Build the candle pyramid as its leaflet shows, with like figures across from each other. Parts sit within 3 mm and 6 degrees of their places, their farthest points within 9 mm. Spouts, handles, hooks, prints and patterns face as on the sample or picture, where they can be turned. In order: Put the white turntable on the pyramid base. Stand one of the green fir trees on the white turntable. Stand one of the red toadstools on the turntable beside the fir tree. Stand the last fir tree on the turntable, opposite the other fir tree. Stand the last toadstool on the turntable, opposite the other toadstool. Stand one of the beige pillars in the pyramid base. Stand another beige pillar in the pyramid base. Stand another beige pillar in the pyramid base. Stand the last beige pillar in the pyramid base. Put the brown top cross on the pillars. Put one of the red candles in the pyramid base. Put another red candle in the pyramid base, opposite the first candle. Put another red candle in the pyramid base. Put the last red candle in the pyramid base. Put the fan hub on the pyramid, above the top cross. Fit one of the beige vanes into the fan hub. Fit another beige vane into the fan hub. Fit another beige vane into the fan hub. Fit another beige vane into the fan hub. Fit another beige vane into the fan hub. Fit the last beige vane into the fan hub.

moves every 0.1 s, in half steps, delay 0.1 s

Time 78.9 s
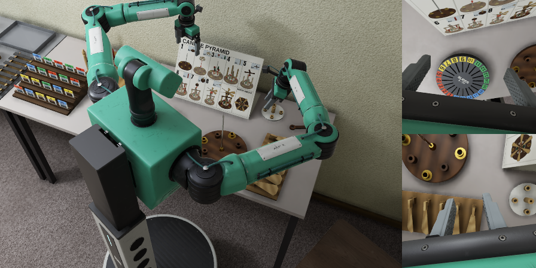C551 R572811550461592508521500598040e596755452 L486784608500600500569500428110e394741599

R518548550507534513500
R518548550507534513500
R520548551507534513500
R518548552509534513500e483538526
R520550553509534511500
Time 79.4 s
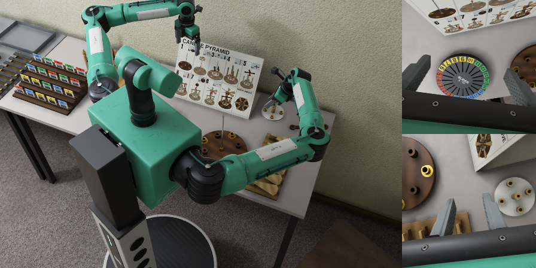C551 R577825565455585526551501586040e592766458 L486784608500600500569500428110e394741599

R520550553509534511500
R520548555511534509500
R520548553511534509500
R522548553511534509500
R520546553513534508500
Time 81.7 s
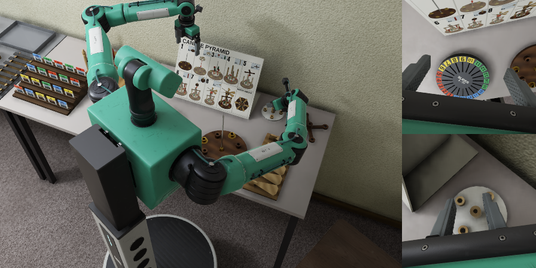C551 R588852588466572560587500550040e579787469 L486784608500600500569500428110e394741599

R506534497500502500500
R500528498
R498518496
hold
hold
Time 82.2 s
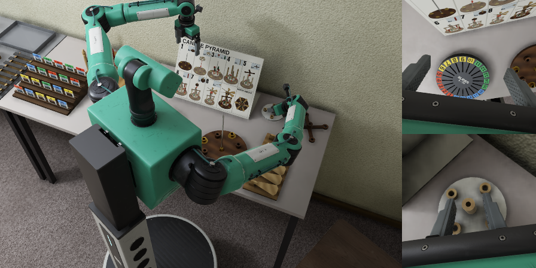C551 R589859588466572560587500549040e576791471 L486784609500600500569500428110e394741599

R498496496500500500460
hold
hold
hold
R498496498
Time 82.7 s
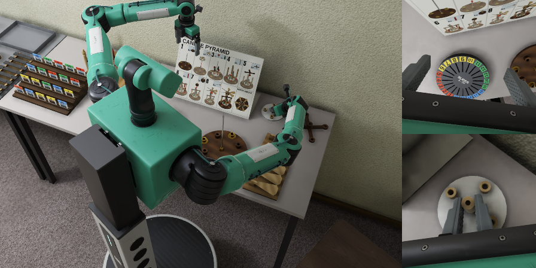C551 R589859588466572560587500549017e576791471 L486784608500600500569500428110e394741599

R498490498
R498478496
R493456487502494500500
R485436474502488500500
R469430452500478502500
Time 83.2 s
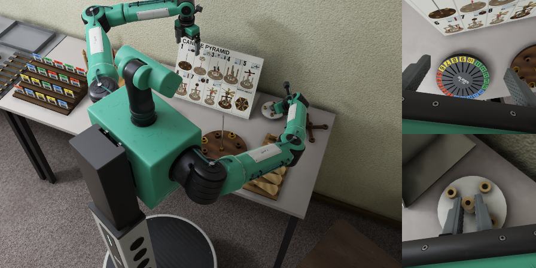C551 R588851586464572560585499552017e581787467 L486784609500600500569500428110e394741599

R455432434500468502500
R446432425500462500500
R444430423500460500500
R445430421500460502500e531468457
R447430421500460502500e526468463
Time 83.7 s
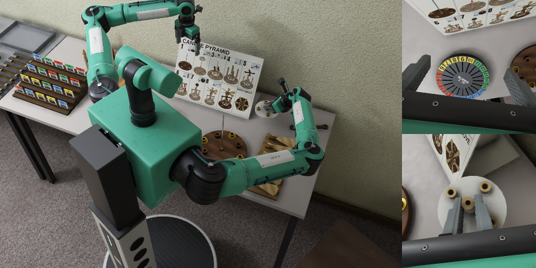C551 R575835569449572547567499575017e591780454 L486784608500600500569500428110e394741599

R447430421500460502500e522468468
R447430421500460502500e518472470
R447430419500460502500
R449430420500460502500
R449432422500460502500
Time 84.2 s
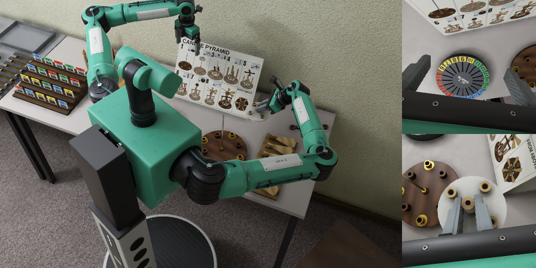C551 R560815547434572523533499594017e599770441 L486784608500600500569500428110e394741599

R449432422500460500500
R449430422500460500500
R451428420498460502500
R451430420498460502500e505470494
R453432422500460502500e505468493
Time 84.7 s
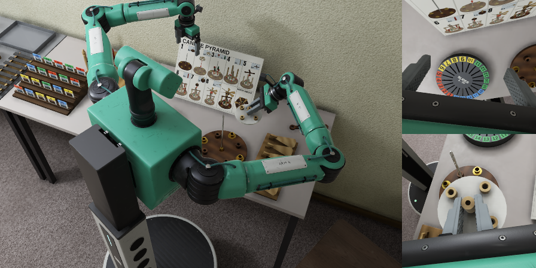C551 R548799528431572501501500600017e601764436 L486784608500600500569500428110e394741599

R461446435500466502500
R470464450500474502500
R481492470500484502500
R492514485
R497514494
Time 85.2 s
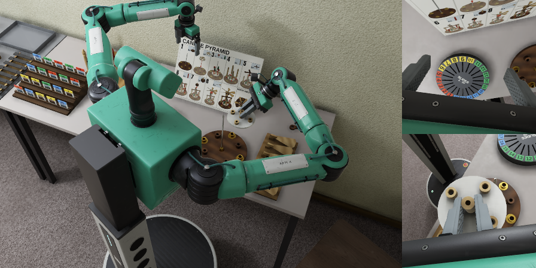C551 R540792515432571485478500598017e601760435 L486784608500600500569500428110e394741599

hold
hold
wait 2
R500500498
hold
hold
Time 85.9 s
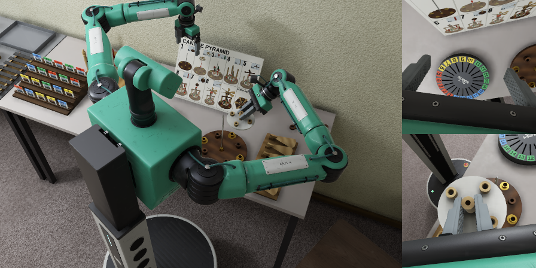C551 R540792515432571485478500598017e601761434 L486784608500600500569500428110e394741599

hold
R485500506
R468502518
R450504530500500498500
R437504537e483498556
R440504535
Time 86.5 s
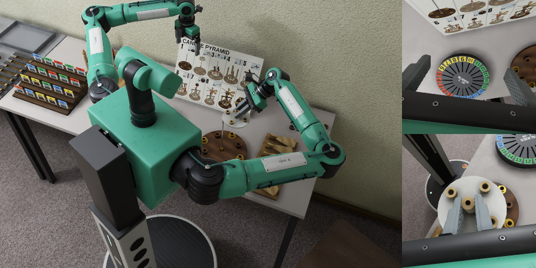C551 R534793520432572485478500598017e600761440 L486784608500600500569500428110e394741599

R451508527
R472514513
R490518503
R498518498
R500516498
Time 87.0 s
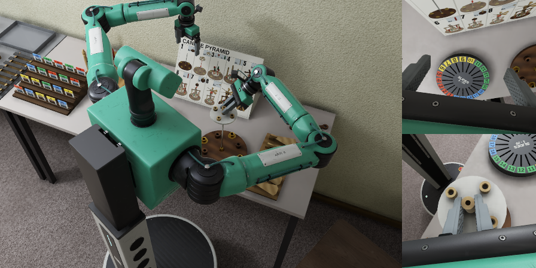C551 R523797526432572485478500598017e597763449 L486784608500600500569500428110e394741599

R500508498
hold
hold
hold
R500516496
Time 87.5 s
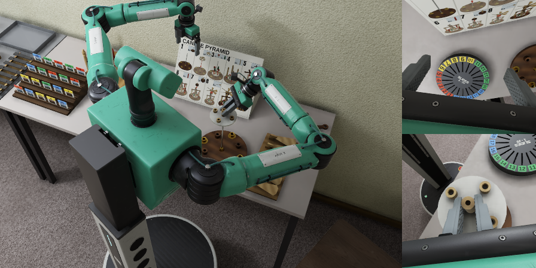C551 R523799526432572485478500598017e597764449 L486784608500600500569500428110e394741599

R500536496
R500558498
R498570498e494534501
R498580498502502498500e494534499
R500582498e492536501
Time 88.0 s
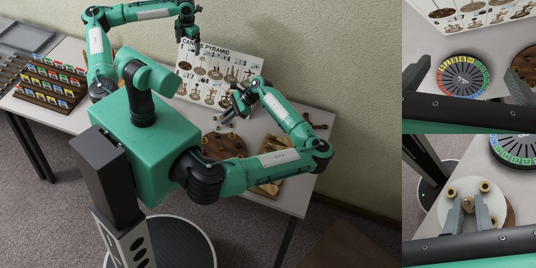C551 R523815526432572485478500598017e596771449 L486784608500600500569500428110e394741599

R500582496
R498580496
R498580496
R498580498
R498580498
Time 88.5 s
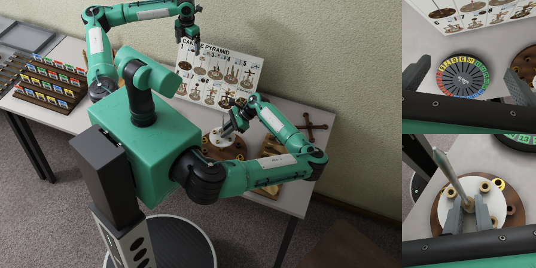C551 R523837526433572486479500598017e593783449 L486784608500600500569500428110e394741599

R498574496
R498554496
R498534498e491514507
R498522498e495506507
R498516498
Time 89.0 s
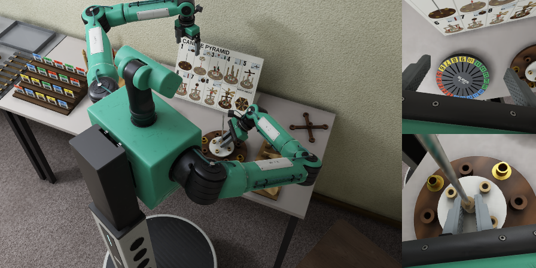C551 R523851526433572486479500598017e590789449 L486784608500600500569500428110e394741599

R498508498
hold
hold
hold
R500498498
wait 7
R500498498500500500513
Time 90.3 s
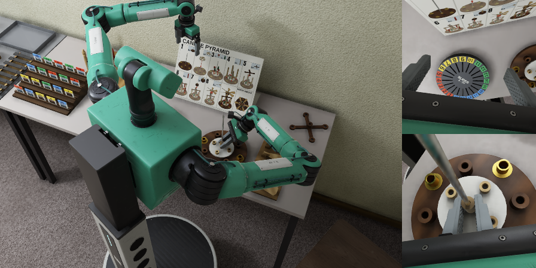C551 R523852526433572486479500598017e590789449 L486784608500600500569500428110e394741599

hold
hold
hold
R500494496 L496500500500502500460
R498480496 L483508508500506502460
R502464498 L465518520498510502460
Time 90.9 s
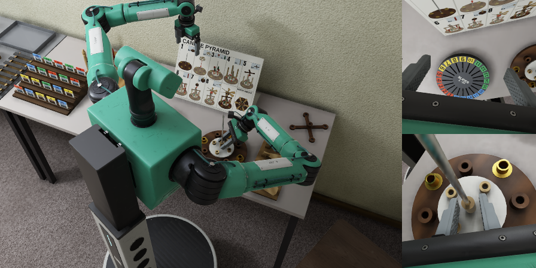C551 R523851526433572485479500598030e590788449 L485784609500600500569500427091e393742599

R514458504 L444530536498516504461
R529460511 L426540548498524504500
R554468524 L417546553495526506500
R573474529 L415546555495526506500
R579476515 L417546555497526506500e461514485
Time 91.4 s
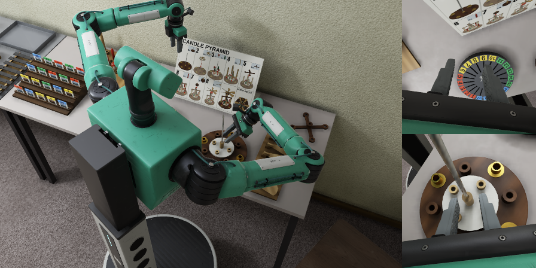C551 R532842530433572486479500598030e592783450 L468795621496600497554500416042e380748595

R577474493 L417546553499528506500e462508483
R573470462 L417544553499528506500
R570468438e529474437 L415544553499526508500
R564468421e531470425 L415546555499526508500
R556470414500500500500 L417546555499528506500
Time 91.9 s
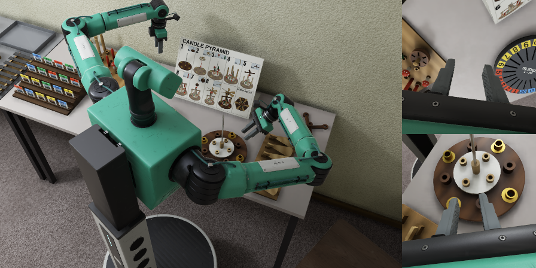C551 R552834523433573486479499598030e598777437 L446808637489599496531500405042e370751591

R549472409 L417546555499528506500
R547472407 L417544557499526508500
R545474405 L415544557499526508500
R543474406 L415546557501528506500
R541474404e502476412 L417546557501528506500
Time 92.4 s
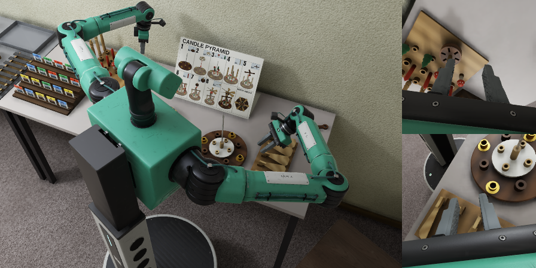C551 R565827498433573486479499598030e602772411 L423821653483598498506499400042e366754588

R541474404e498474413 L417544557503526506500
R543474404e494476415 L419544557503526506500
R543474404e490478416 L419544555503526508500
R541474404e485478418 L428540550501526506500
R541474406e482480425 L441538541502522504500
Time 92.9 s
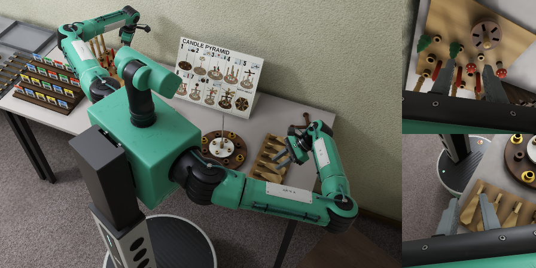C551 R576820473433573486479499598030e600765387 L401834668477597504482499402042e367756589

R541474406e478480425 L463536526504512504500
R541478410e478482433 L485530510504506502500
R533490427e481488452 L498516502
R522504448 L500504498500500500500
R512520469
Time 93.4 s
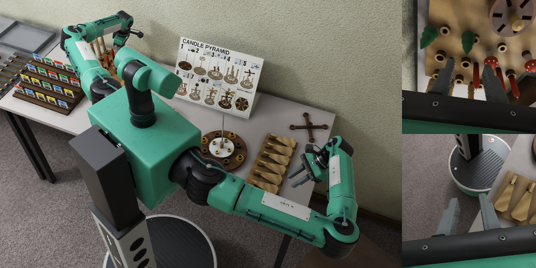C551 R586816451433573486479499598030e594761370 L393842673475597507473500404042e369758590

R506528487
R500518496
R500506498
hold
hold
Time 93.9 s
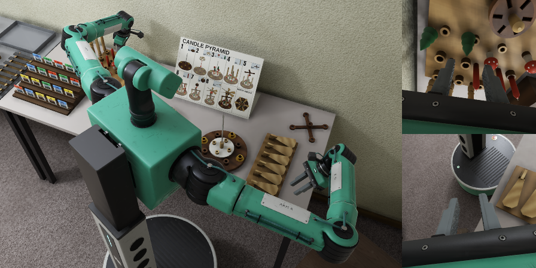C551 R587820448433573486479500598030e594762370 L394842673475597507473500404042e369758590

hold
hold
L500496498
L500494496
hold
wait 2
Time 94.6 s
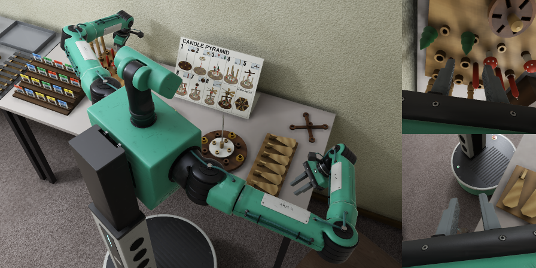C551 R587820448433573486479500598030e594762370 L394841673475597507473500404042e369758590

L506510503
L511526505
L510542503
L504550500
L500550498
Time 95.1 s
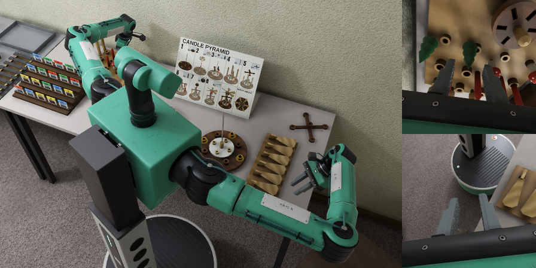C551 R587820448433573486479500598030e594762370 L396850674475597506473500404042e373761592

L498546498e525516511
L498534498e519508506
L500518498
L500506498
hold
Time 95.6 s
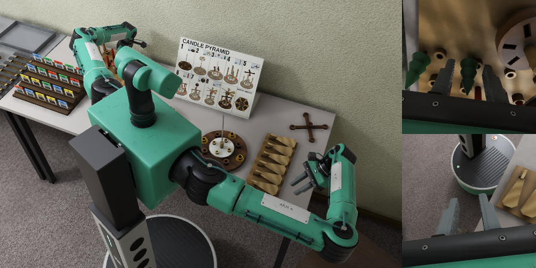C551 R587820448433573486479500598030e594762370 L396858674475597506473500404042e377763594

hold
L500498498500500500460
L500498498500500500460
L500498498500500500473
hold
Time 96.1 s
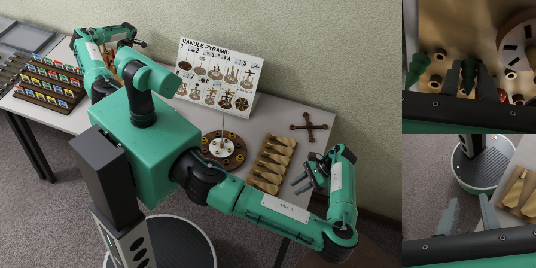C551 R587820448433573486479500598030e594762370 L396858674475597506473500404025e377763594

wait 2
L498492498
L500486498
L500478498502500500500
L500468498
L500444496
L505422491500498500500
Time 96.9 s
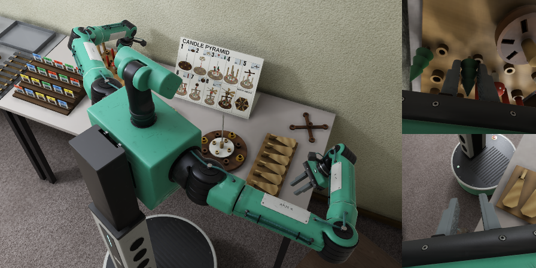C551 R587820448433573486479500598030e594762370 L396853674475597507473500404025e374761592

L519416476500492500500
L535424460500486500500
L555448440498478500500
L569472425498472500500
L576488418500470500500e500492502
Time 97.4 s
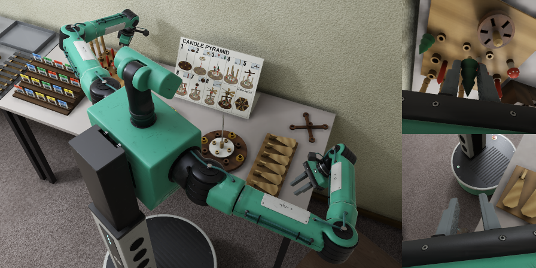C551 R587820448433573486479500598030e594762370 L405835664474597504486500401025e367756589

L576496416500470500500e504490502
L576498414498470500500
L578500414498468500500
L578500414498468498500
L578500414498468498500
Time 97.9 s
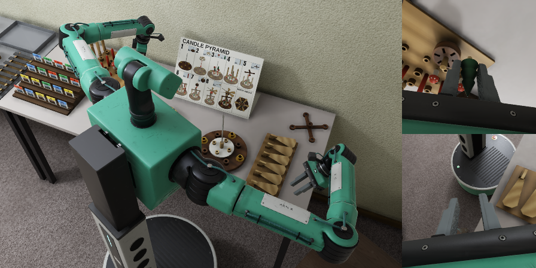C551 R587820448433573486479500598030e594762370 L425834643474596497514501401025e368755590

L578500414498470500500
L578500416498470500500
L578500416498468500500e536498518
L576498416500468500500e540498519
L578498416500470500500e544502519
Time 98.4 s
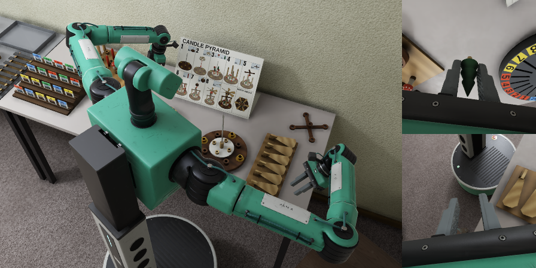C551 R587820448433573486479500598030e594762370 L447834620476597490542501409025e377756594

L578498416498470500500e548504520
L578498416498468498500e550506518
L576498416500468498500e556504519
L576500416500470500500
L576498418500470500500
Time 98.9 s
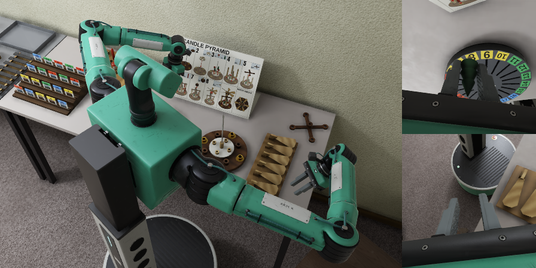C551 R587820448433573486479500598030e594761370 L466834600480597484564500423025e387756598

L578496418498468498500
L576498418500468498500
L576498418500470500500e577508511
L578498418500470500500e579504509
L578498418498468500500e580508505
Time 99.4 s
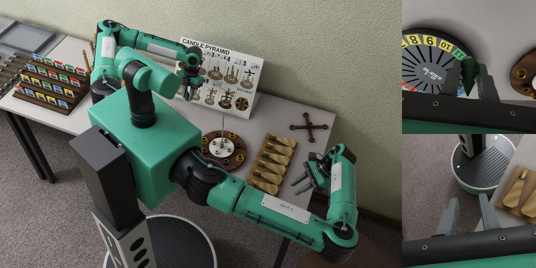C551 R587820448433573486479500598030e594762370 L487834578485597479583501444025e405759602

L576498418498468498500e578514501
L576498418500470498500e583512497
L576498418500470500500e587510494
L578498420500470500500e588510490
L578498420500470498500e590510484
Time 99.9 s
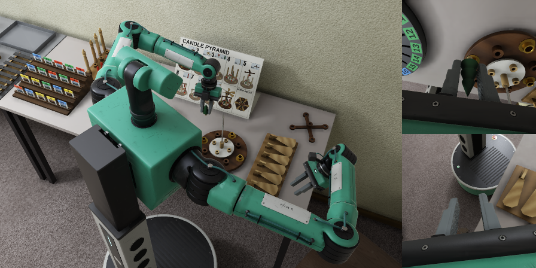C551 R587820448433573486479500598030e594762370 L510834554492597475596501472025e432762601

L575498422500470498500
L569502425500470498500
L553520442500476500500
L537540460500484500500
L516548480
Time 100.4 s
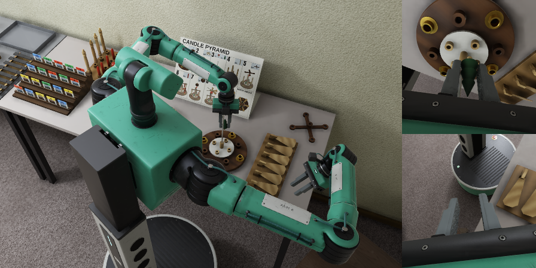C551 R587820448433573486479500598030e594762370 L528837535498597475600501497025e452767595

L503542494
L498526500
hold
hold
L496498500
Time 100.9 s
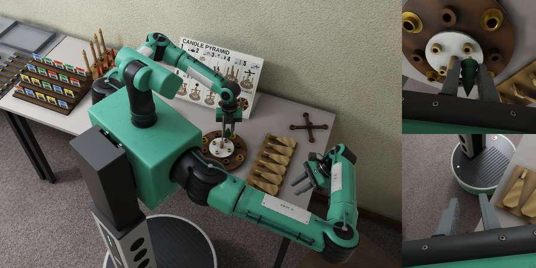C551 R587820448433573486479500598030e594762370 L530845534499597474600501499025e453771594

hold
hold
L496498502
L494498503
hold
hold
